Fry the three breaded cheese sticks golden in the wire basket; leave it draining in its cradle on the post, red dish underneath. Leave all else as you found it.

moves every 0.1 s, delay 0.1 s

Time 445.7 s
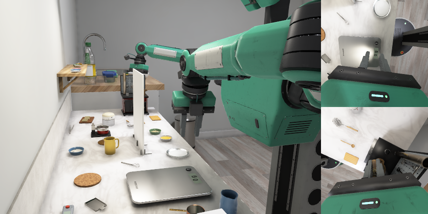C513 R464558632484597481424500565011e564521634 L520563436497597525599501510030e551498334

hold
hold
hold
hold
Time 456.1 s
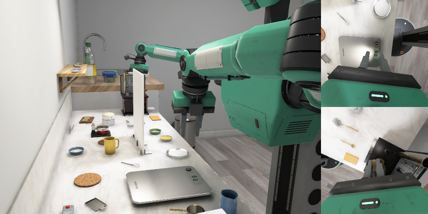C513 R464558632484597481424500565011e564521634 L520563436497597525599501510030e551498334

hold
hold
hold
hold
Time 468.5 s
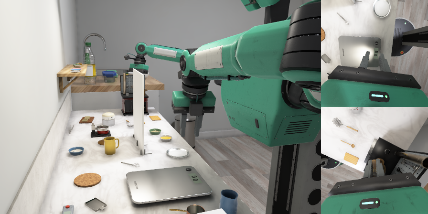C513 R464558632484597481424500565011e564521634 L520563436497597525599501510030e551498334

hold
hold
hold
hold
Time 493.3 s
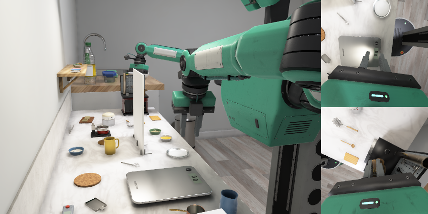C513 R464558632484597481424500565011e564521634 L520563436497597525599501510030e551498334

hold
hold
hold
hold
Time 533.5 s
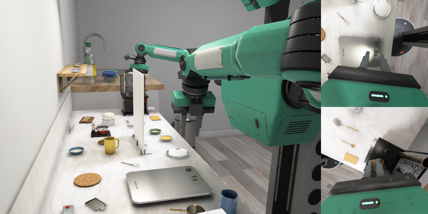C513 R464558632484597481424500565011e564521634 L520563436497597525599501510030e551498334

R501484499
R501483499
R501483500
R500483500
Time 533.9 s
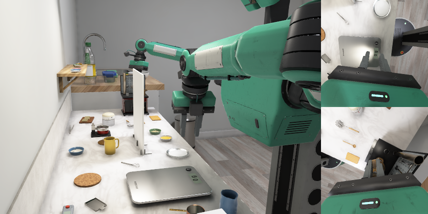C513 R464553632484597481424500565011e563521634 L520563436497597525599501510030e551498334

R501485499
R501488499
R501493499
R501496499
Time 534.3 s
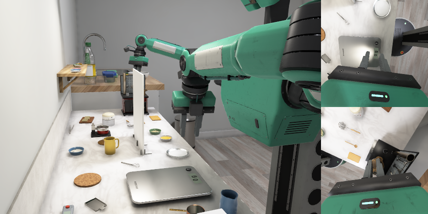C513 R464547632484597481424500565011e561521634 L520563436497597525599501510030e551498334

hold
hold
hold
hold
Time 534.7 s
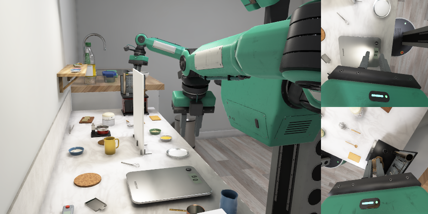C513 R464546632484597481424500565011e561521634 L520563436497597525599501510030e551498334

hold
hold
hold
hold
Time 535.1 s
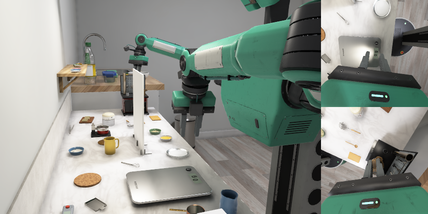C513 R464546632484597481424500565011e561521634 L520563436497597525599501510030e551498334

hold
hold
hold
hold
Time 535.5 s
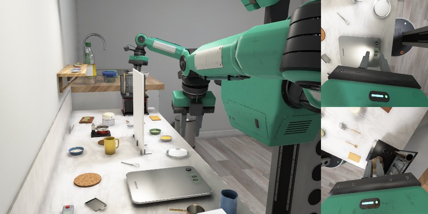C513 R464546632484597481424500565011e561521634 L520563436497597525599501510030e551498334

hold
hold
hold
R500492498500501500500
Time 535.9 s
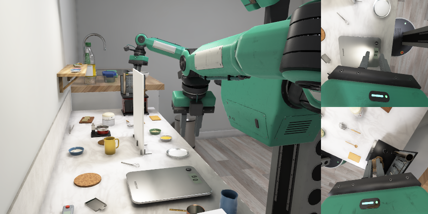C513 R464546632484597481424500565011e561521634 L520563436497597525599501510030e551498334

R499485496
R495483488500501500500
R491485478500502501500
R486489467500503500500
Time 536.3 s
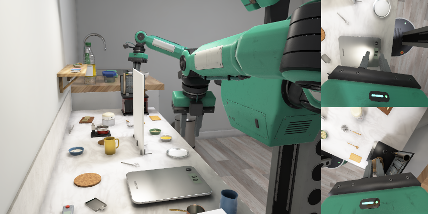C513 R463542630484597481425500566011e559521633 L520563436497597525599501510030e551498334

R481493458500504500500
R478499452500505500500
R479503450500505500500
R480509448500505500500
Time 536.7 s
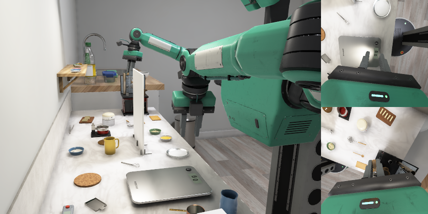C513 R456540614483597482429500570011e551522632 L520563436497597525599501510030e551498334

R480514449500505501500
R481516449500505501500
R481516450499504501500
R481517450499504500500
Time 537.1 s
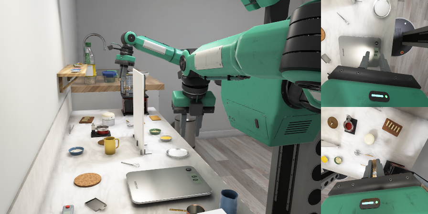C513 R448545592481597484435499576011e541523630 L520563436497597525599501510030e550498334

R481518451500505500500
R482518451500505501500
R481519451500505501500e466506487
R481520452500505501500e465505485
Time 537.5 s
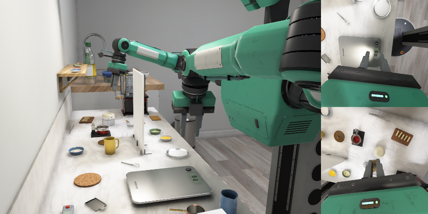C513 R440553571480597485440500580011e528526625 L520563436497597525599501510030e550498334

R481522453499505501500
R482524454499506501500
R483523458500506500500
R485520464500505500500
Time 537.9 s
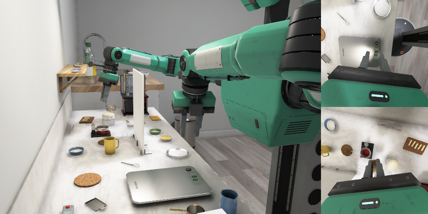C513 R433563550478597486447500585011e514529617 L520563436497597525599501510030e550498334

R488517470500504501500
R492512479
R495508486500502500500
R498503493500501500500
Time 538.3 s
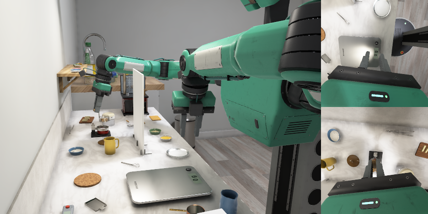C513 R427571537477597488452500588011e504532610 L520563436497597525599501510030e550498334

R500500497
hold
hold
R501502499
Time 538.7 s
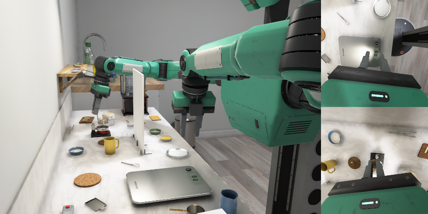C513 R427572536477597488453500588011e503533608 L520563436497597525599501510030e550498334

R501505499
R501507499
R500505499
R500502499
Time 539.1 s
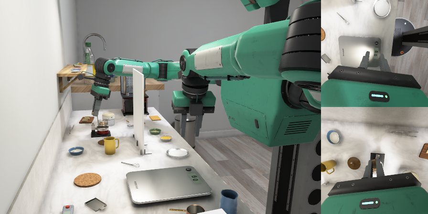C513 R427574535477597488453500588011e503534608 L520563436497597525599501510030e550498334

hold
hold
hold
R501500500
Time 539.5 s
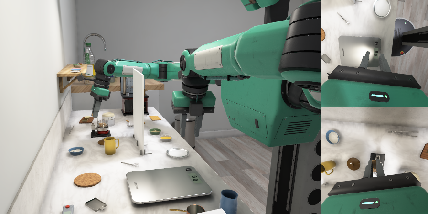C513 R426575535477597488453500588011e503534608 L520563436497597525599501510030e550498334

R501501501
R501503501
R501504501
R501505500
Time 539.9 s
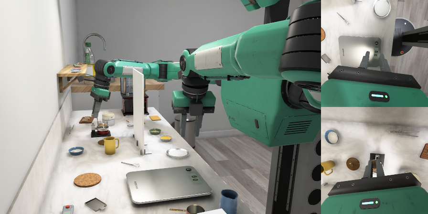C513 R426576536477597488453500588011e503534608 L520563436497597525599501510030e550498334

R502504499
R502504499
R501504500
R501504500
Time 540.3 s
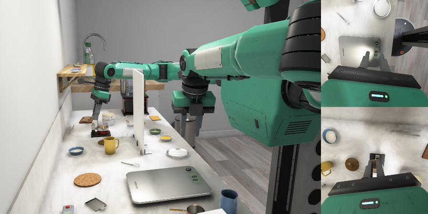C513 R426579536477597488453500588011e503535609 L520563436497597525599501510030e550498334

R501499500
hold
hold
hold
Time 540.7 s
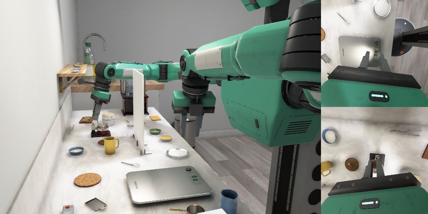C513 R426579536477597488453500588011e503535609 L520563436497597526599501510030e550498334

hold
hold
R501499499500500500519
hold
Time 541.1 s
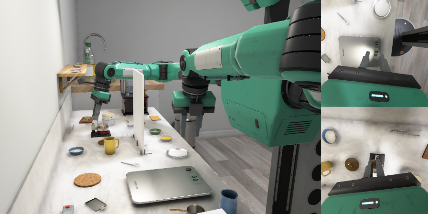C513 R426579536477597488453500588011e503535609 L520563436497597526599501510030e550498334

hold
R501498500
hold
hold
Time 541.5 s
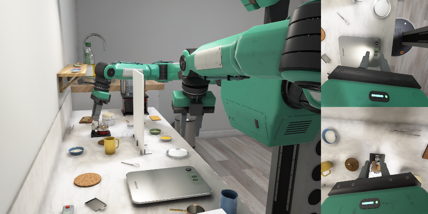C513 R426579536477597488453500588030e503535609 L520563436497597525599501510030e550498334

hold
R503491500
R505483501
R507475504
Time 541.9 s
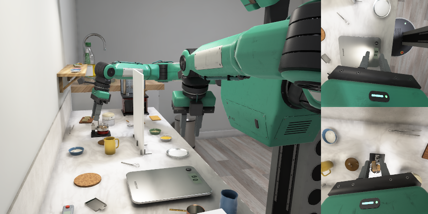C513 R427578536477597488453500588030e504535609 L520563436497597525599501510030e550498334

R509471507
R515467517
R520466526500500499500
R522471532
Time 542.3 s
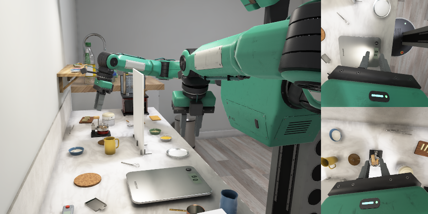C513 R430566540477597488453500588030e507531612 L520563436497597526599501510030e550498334

R520477530
R515485523
R510489515500500501500
R505494507
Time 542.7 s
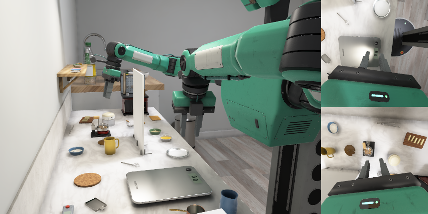C513 R438557552478597488453500588030e516528619 L520563436497597525599501510030e550498334

R503498502
hold
hold
hold
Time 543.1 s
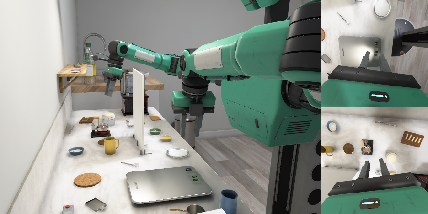C513 R439556555477596488453500588030e519527620 L520563436497597526599501510030e550498334

hold
hold
hold
R501498499
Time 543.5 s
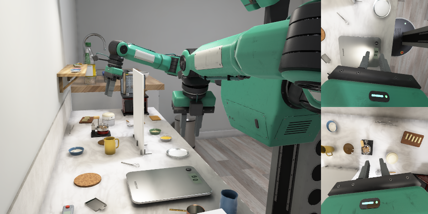C513 R439556555477597488453500588030e519527620 L520563436497597525599501510030e550498334

hold
hold
hold
hold
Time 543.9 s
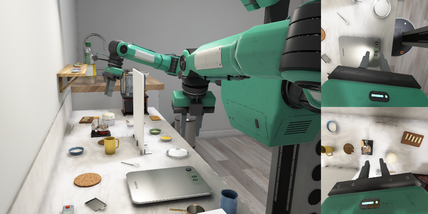C513 R439555555477597488453500588030e519527620 L520563436497597525599501510030e550498334

hold
hold
hold
hold
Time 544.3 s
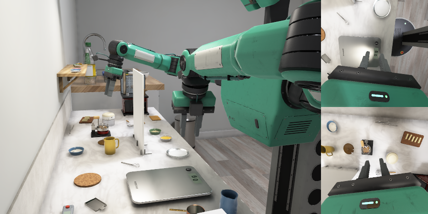C513 R439555555477597488453500588030e519527620 L520563436497597525599501510030e550498334

done
